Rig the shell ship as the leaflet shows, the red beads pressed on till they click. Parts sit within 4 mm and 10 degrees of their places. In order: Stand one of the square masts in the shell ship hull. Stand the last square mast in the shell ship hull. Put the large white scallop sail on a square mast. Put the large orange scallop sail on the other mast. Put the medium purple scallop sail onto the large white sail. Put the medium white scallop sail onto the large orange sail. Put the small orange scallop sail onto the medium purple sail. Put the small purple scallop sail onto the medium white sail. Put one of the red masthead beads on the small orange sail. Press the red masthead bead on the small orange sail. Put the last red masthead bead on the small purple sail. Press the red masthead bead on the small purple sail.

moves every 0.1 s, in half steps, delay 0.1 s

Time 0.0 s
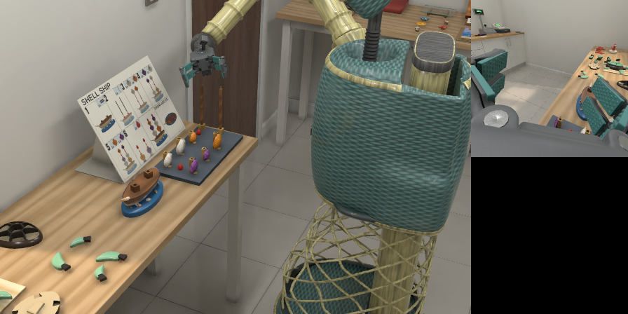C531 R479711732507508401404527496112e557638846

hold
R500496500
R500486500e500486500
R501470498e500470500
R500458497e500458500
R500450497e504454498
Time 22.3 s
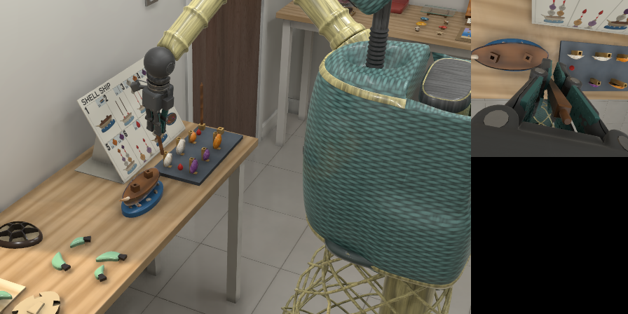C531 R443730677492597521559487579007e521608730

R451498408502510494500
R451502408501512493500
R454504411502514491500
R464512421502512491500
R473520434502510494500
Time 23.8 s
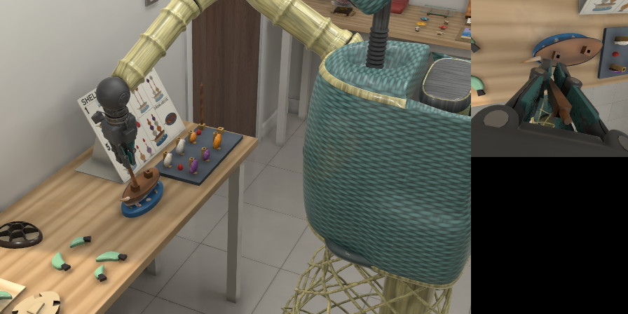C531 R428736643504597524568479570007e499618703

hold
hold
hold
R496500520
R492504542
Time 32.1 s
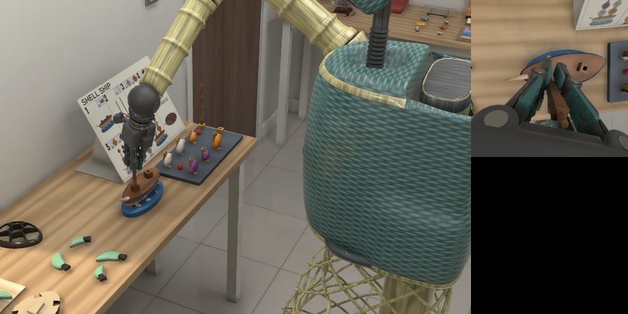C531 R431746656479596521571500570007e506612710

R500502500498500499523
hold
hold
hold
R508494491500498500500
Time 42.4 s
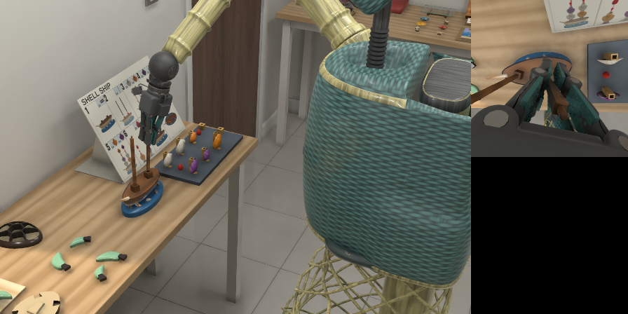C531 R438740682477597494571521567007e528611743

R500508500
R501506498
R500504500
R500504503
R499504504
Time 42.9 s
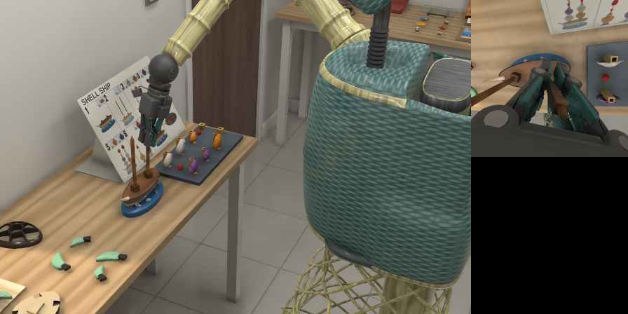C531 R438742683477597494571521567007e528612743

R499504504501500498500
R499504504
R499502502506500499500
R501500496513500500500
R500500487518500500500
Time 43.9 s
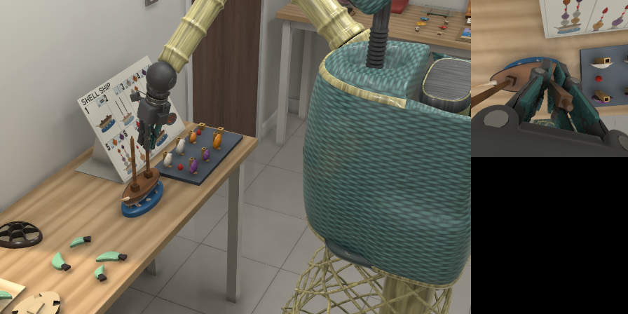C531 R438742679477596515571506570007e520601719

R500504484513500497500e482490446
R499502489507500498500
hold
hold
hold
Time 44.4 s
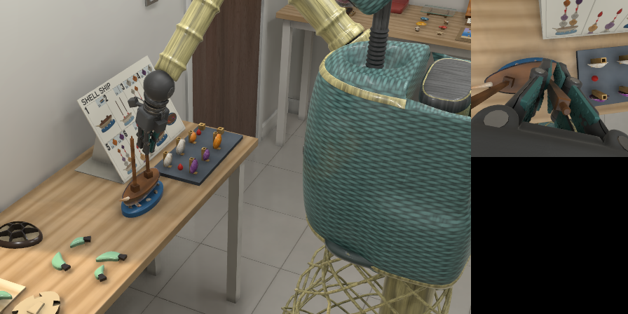C531 R438743676477595524571499570007e517600710

hold
hold
hold
hold
R501506498
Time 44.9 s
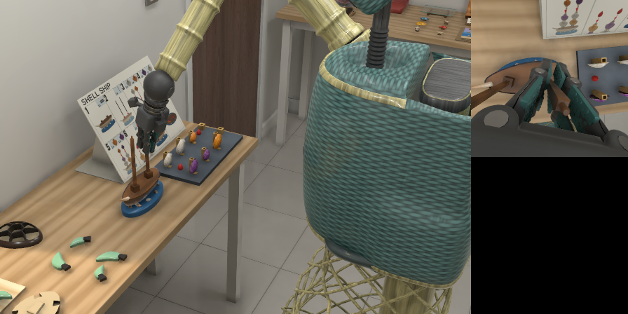C531 R438743676478595523571499570007e517600710

R501512498
R501516498
R500514500
hold
hold
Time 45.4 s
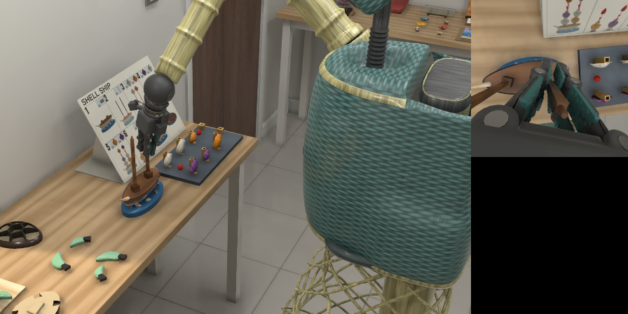C531 R438746676477595523571500570007e516601710

R500506500498500499523
hold
hold
hold
hold
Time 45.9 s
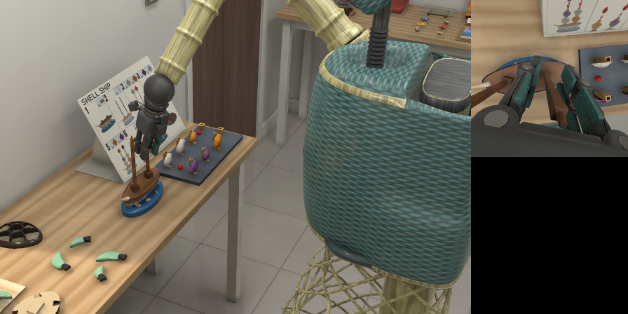C531 R438746676478595523571500571030e515602711

hold
R509500492500498500500
R525498476500496500500
R542496467498490499500
R555496467498486496500
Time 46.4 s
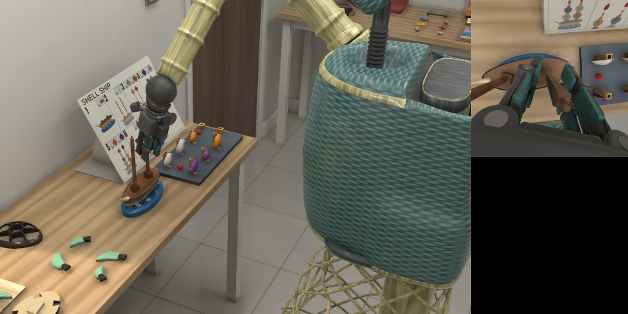C531 R442746673477595522569500572030e517599709

R563500489497484495500
R564506523497486495500
R556510558497488497500
R543514584497490497500
R532516601498490496540
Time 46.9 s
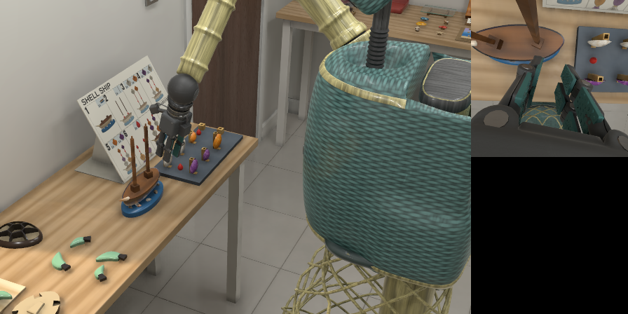C531 R457747678478596517559500581030e526597721

R525516608500492497540e543510577
R524518610500492497540e545512575
R521518607500490497535
R514520609500490497500
R507522609498488499500
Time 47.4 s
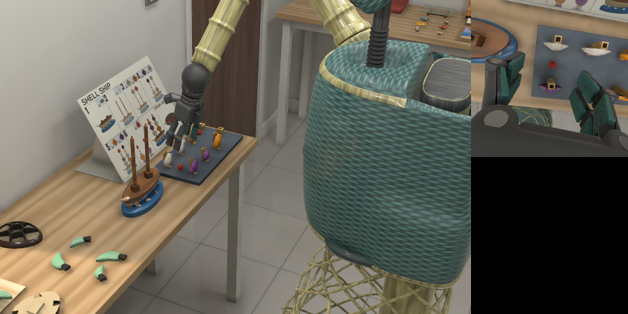C531 R464753711479597513551500586079e539602743

R497524598500488497500
R487526582498486496500
R478526559498488496500
R475522537500490497500
R478514518
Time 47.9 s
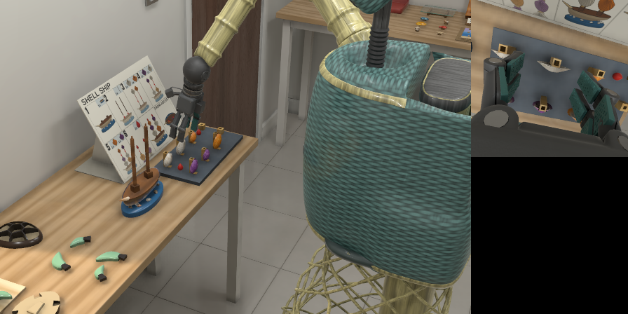C531 R461759730481598508541500591079e544614759

hold
hold
hold
R500500500
R497510500500498500500
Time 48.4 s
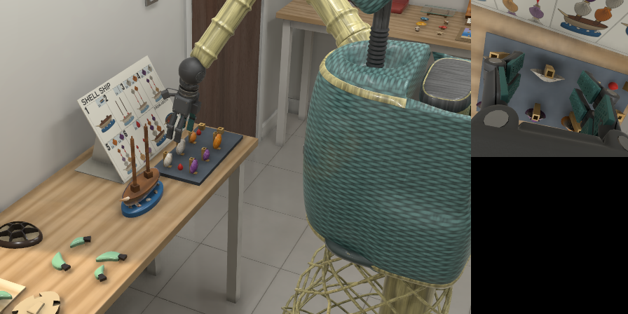C531 R459760731481598508540500592079e543614759

R493528502
R489544504
R491550505
R493544505
R493532502
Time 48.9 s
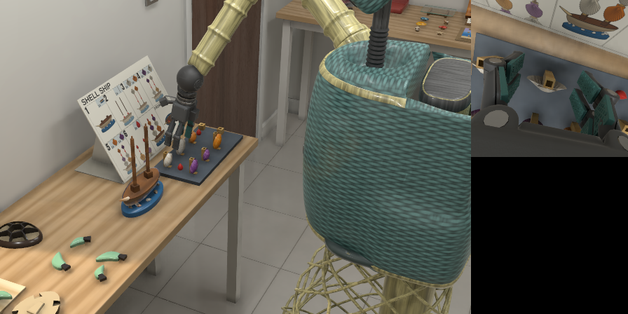C531 R456771733481598508539500592079e537621759

R496520499
hold
hold
hold
R500500500500500500476
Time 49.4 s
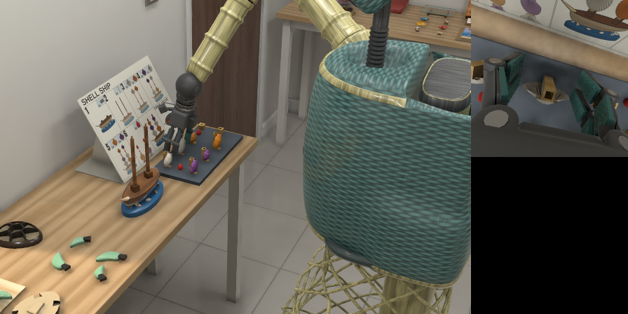C531 R456774733481598508539500592079e535623759

hold
hold
hold
hold
hold
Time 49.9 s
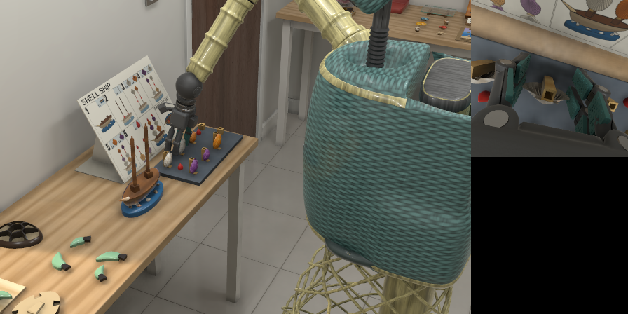C531 R456774733481598508539500592064e535623759

R500490500
R500472500
R501454498
R501444496
R494436485501502498500
R486422470
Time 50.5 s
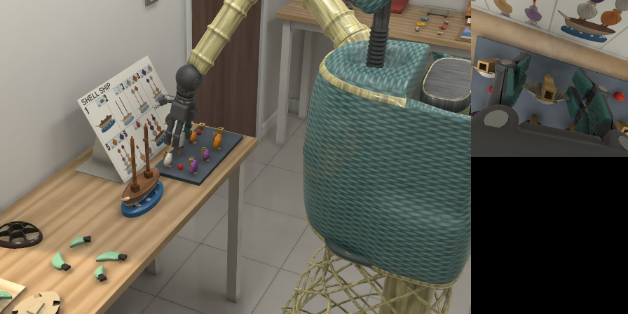C531 R456763732481598508539500592064e541616759

R481412454503504497500
R477410443502508494500
R472414436504512493500
R471420435505512491500
R470422432505510494500e480458440
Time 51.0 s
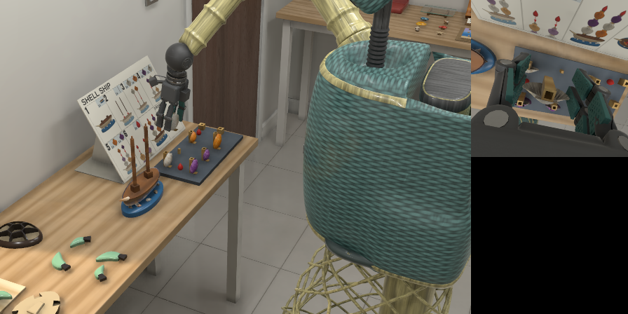C531 R450740718486598512545495589064e541604748

R469422431505508494500e481462438
R468424428504508493500e478468441
R468428425504510493500
R468434422504510493500
R469440415505512494500
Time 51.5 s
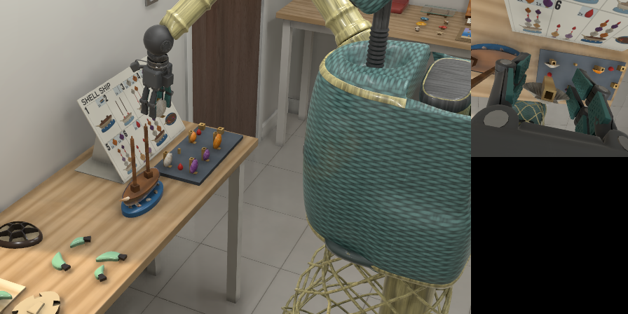C531 R442720699494598518553488584064e535595731

R467448411506512492500
R468458407506514489500
R470476404506516489500
R471494399506516489500
R477506404506516489500
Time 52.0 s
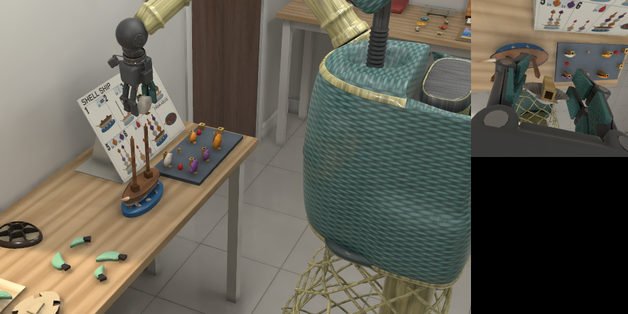C531 R434709673505597523562479576064e521594708

R484514415508514491500
R492520437505510494500
R500524459e479510462
R502518478
R502508491
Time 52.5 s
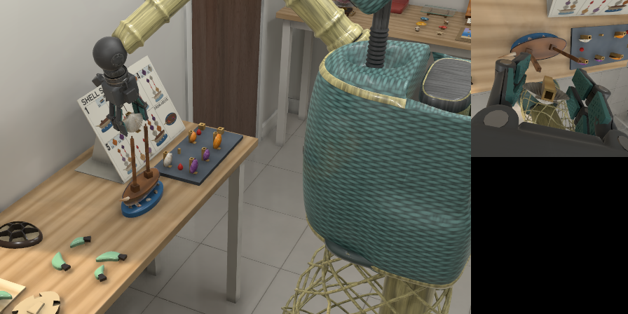C531 R431714655513595527567471568064e513598693

hold
hold
hold
hold
R495500503495502496500
R488502508490502490500
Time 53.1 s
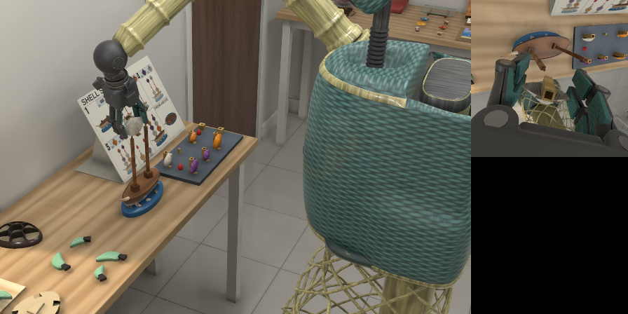C531 R431714655513596526567472569064e512599694

R484504510486502486500
R484504510486502486500
R487502507488502490500
R490502502492502494500
R494504501
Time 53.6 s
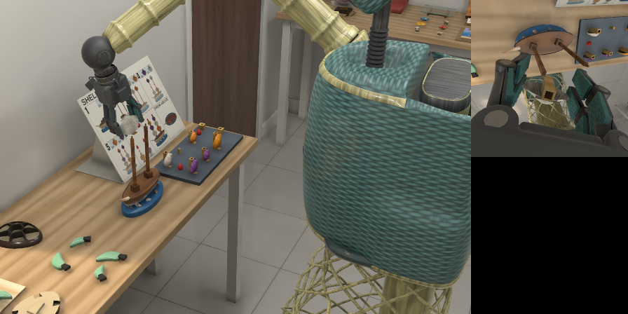C531 R427715657524596515565473570064e507607702

R499506502498500499500
R500508500
R500508500
R500508500
R498508499
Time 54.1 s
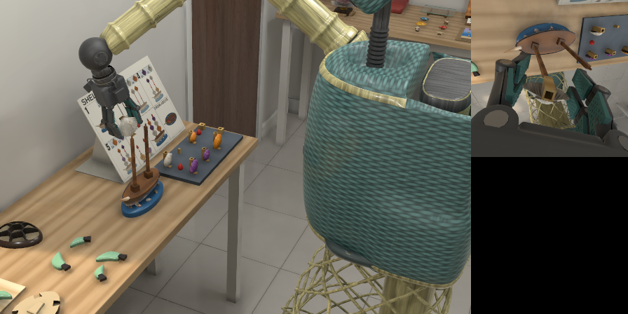C531 R427717657525596514565473571064e506608702

R498508499
R498508499
R498506499
R500506500501500506500
R506504499502500517500
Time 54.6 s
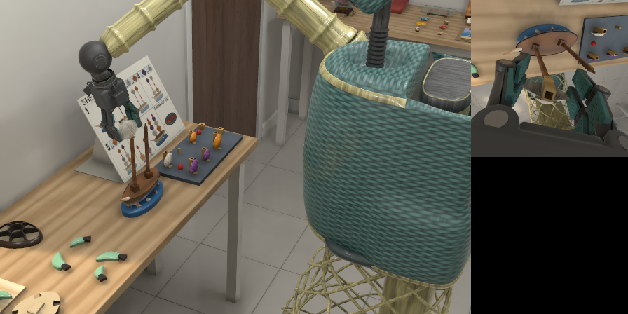C531 R426719657525596514565473571064e506609702

R511500499501500527500
R514496499501500534500
R513498500499500536500
R513500500499500536500
R511502499499500533500
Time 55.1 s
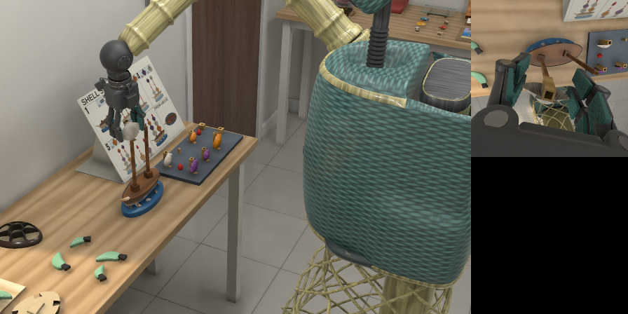C531 R429720657495599514571494570064e517596702

R508498496501500521500
R504498498
hold
hold
hold
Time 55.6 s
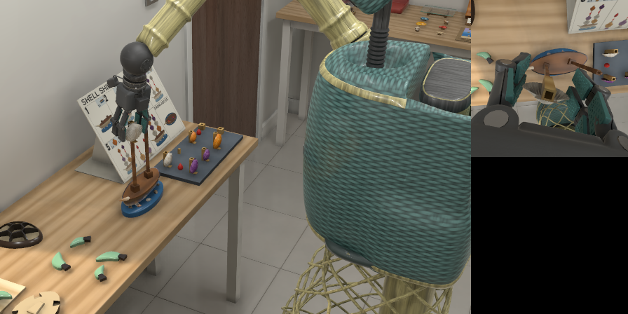C531 R430720657485598515571500570064e521592700

hold
Re496512520
Re491526546
Re488534560
Re488538560
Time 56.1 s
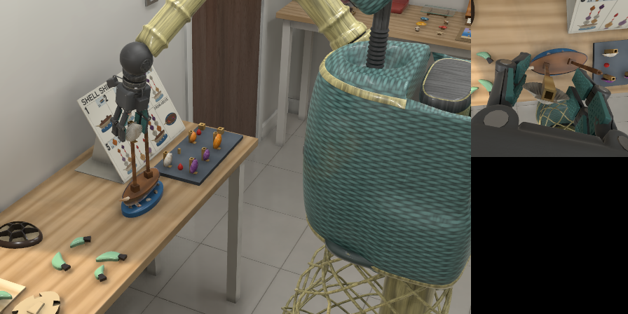C531 R430720657485598515571500570064e519596708

Re488542560
Re487544557
Re489546555
Re487550554
R500502500e487554554
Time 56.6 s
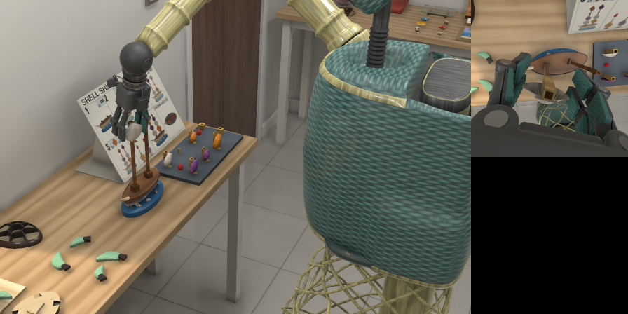C531 R430720657485598515571500571064e516609724

R500502500e487556551
R500512500e487548538
R499530502
R498544499502500501500
R500550497506500505500
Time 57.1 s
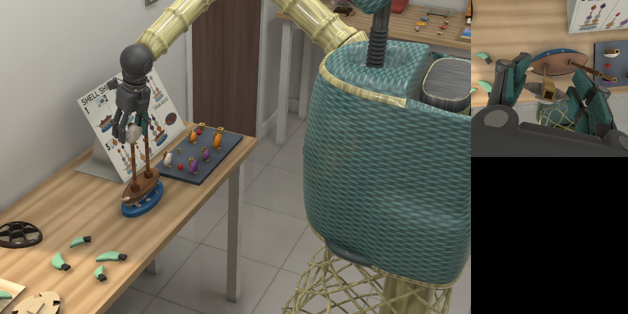C531 R430724657485598515571500570064e512619731

R501548498513500513500
R504544498519500521500
R504540495525500526500
R502540494528500526500
R503542497528500526500
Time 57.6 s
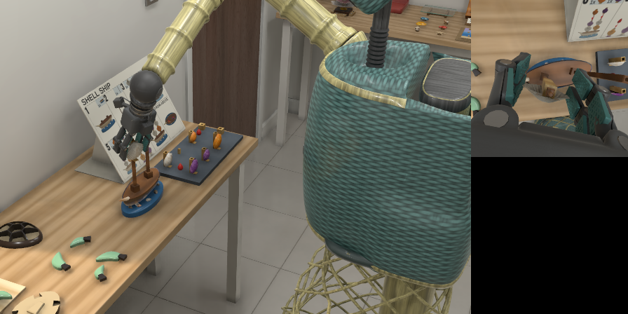C531 R430737657470590530571500571064e507615716

R503542497528500526500
R504542495525500523500
R503540497520500519500e466524447
R503542500513500513500e468538482
R502544501502500501500
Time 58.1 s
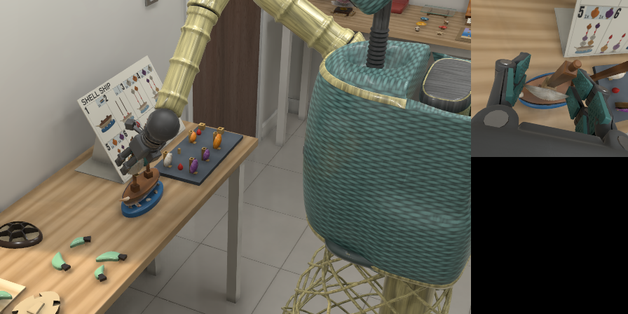C531 R431748656452574548571500571064e498618699

R500538500497500497500
R500528497
R500518497498500499500
hold
R502502501
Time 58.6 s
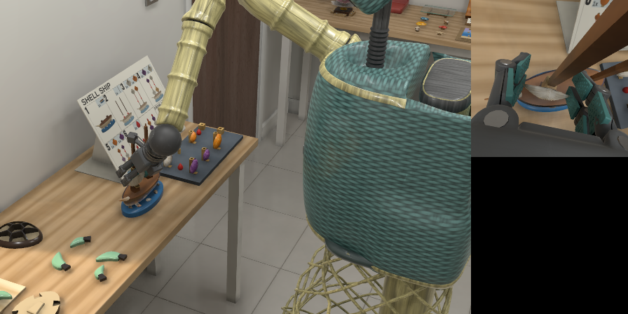C531 R431756656453575547571500571064e495623700

hold
hold
R502502501500500500510
hold
hold
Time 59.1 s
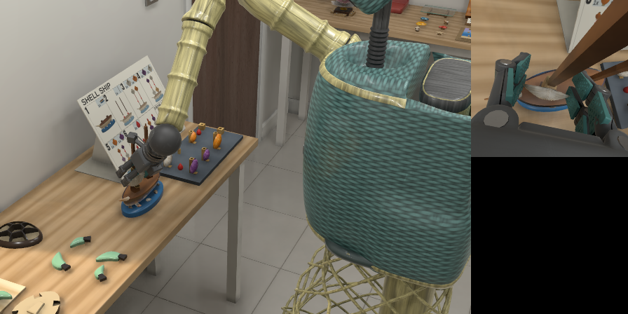C531 R431756656453575547571500571074e495623700

hold
R505492494500498497500
R517478483498496496500
R533462475495494493500
R550448474493488489500
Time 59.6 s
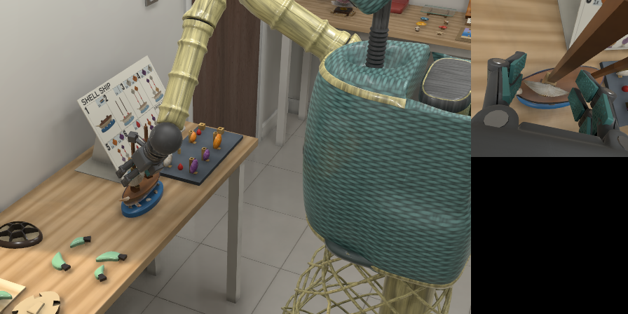C531 R435752653454577544569499573074e498619701

R563444489492486488500
R571450514490486487500
R571466542490486487500
R564482567493488489500
R555496584495492491505
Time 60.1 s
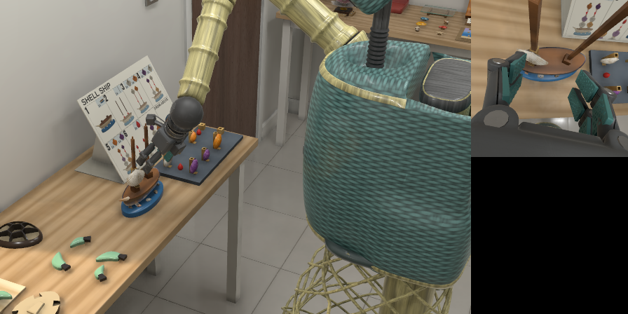C531 R451741658457584533559498580074e513609720

R549504592495494493500
R547512595495494493500
R543514597496494492500
R543512597496494492500
R542512594495494493500
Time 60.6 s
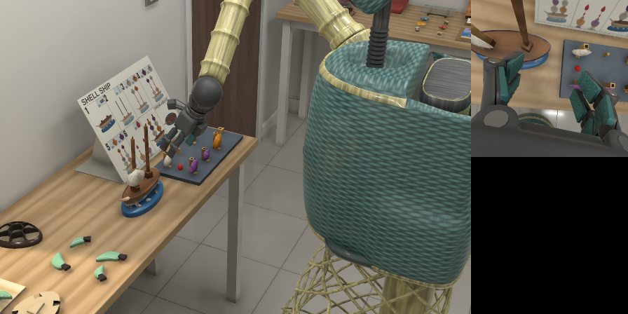C531 R463743683461588527554498584079e532610746

R542512594495492493500
R543514597498492493500
R542514594498494493500
R541512592496494492500
R541512595496492492500
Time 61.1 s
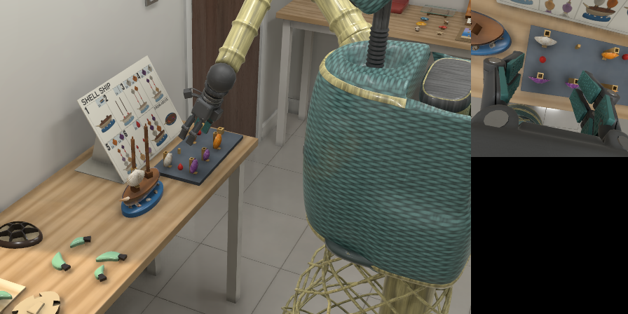C531 R475747709465591520548499588079e557614766

R541514595496492492500
R541518592496492492500
R542522588495492491500
R539528578495494493500
R533534563498496496500
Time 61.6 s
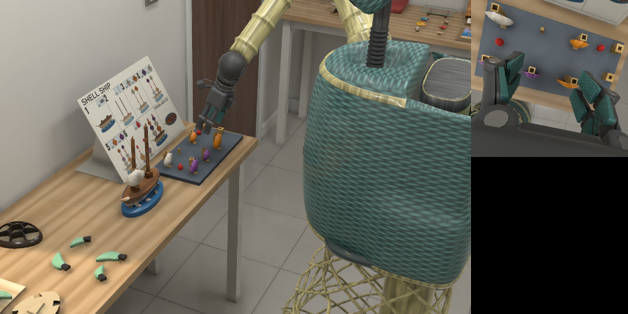C531 R487753736471595512540501592079e581620779

R524536543
R515536520
R508526506
R504510501
hold
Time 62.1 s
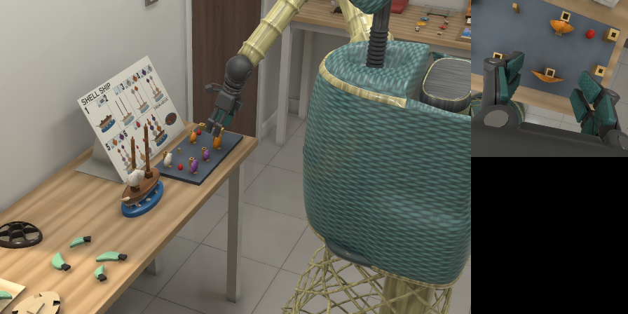C531 R491760743471595512539500592079e584625782

hold
hold
R498500499
hold
R500500497
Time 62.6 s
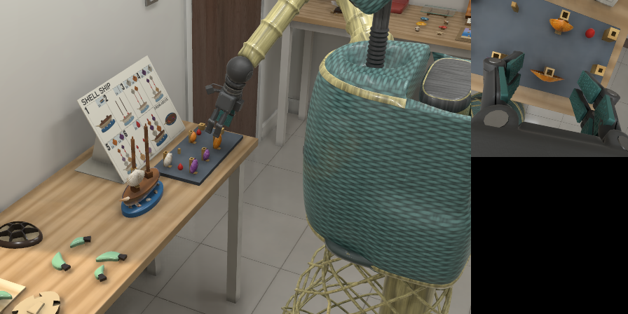C531 R491760742471595512539500592079e584625782

hold
hold
hold
R493518502
R488538506
R485548506
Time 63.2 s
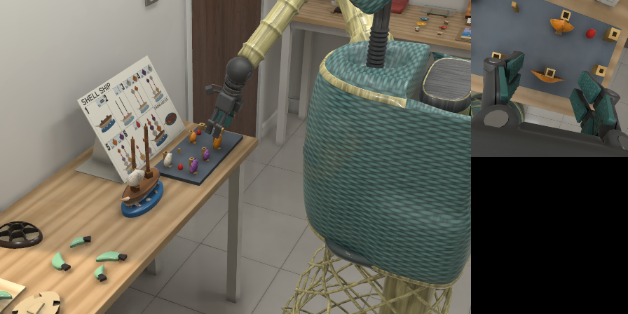C531 R490763742472595512539500592079e580627783

R487546507
R491536505500500500500
R493526502
R496514499
R498504499
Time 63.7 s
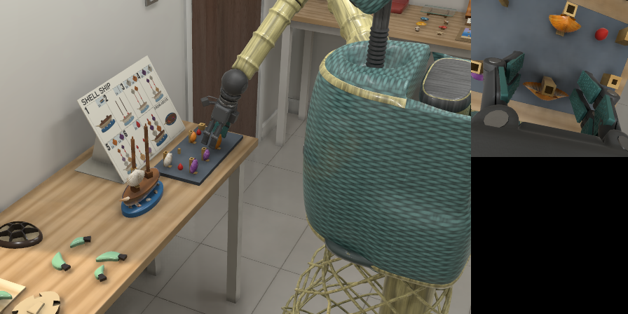C531 R487774744472595512539500592079e574633784

hold
R500498500500500500476
hold
hold
hold
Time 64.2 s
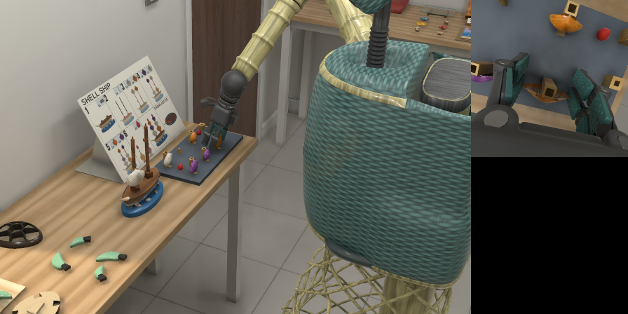C531 R487773744472595512539500592064e574633784

R501496498
R500482497
R498464499
R498448496
R498438490
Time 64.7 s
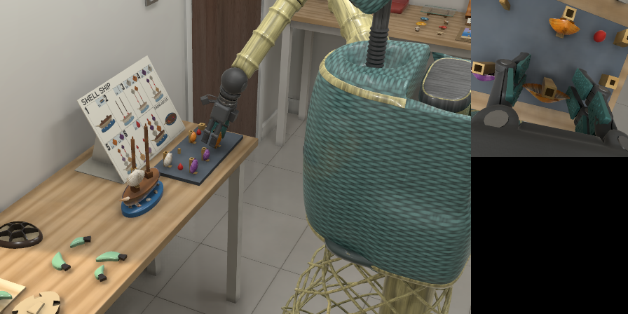C531 R487768744472595512539500592064e577628783

R487428471501500498500
R476422450503502497500
R470424432504508493500
R466432421503512490500
R461438414502512488500
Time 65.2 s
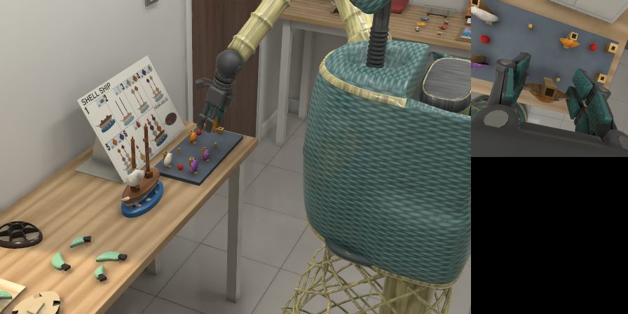C531 R482749732475596515543497590064e570612771

R460444413500510490500
R460446413502510491500
R457446413502510491500
R455448412502510491500
R453448412502510491500
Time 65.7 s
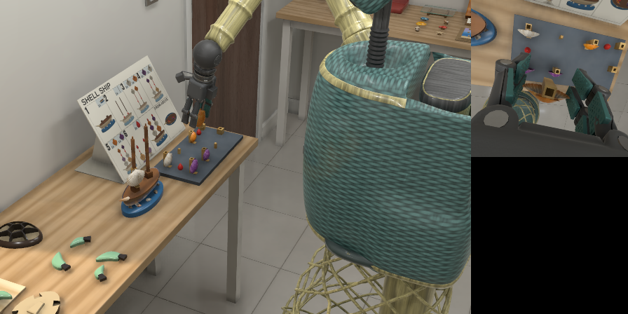C531 R471733708486597519551490585064e552600751

R451448414503510490500
R453448415503510490500
R450448418503512490500
R448448421503512490500
R443452425502514488500
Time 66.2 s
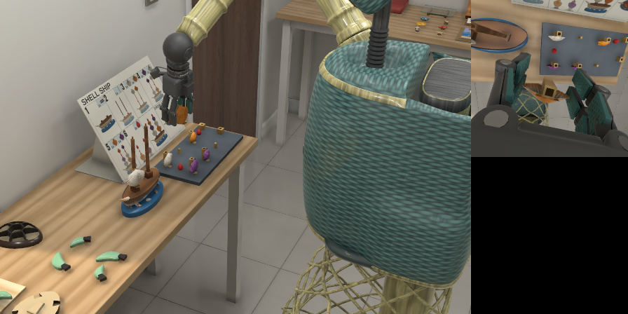C531 R458719685498597524559482579064e536595731

R436460433503514487500
R430476456504514488500
R431494480503512490500
R448510504502508494500
R468516518503504497500
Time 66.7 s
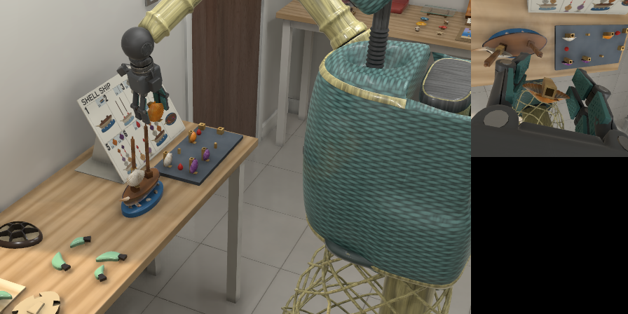C531 R441712673512596526565473571064e520600718

R486510514
R496502502
hold
R502500501
R500500503
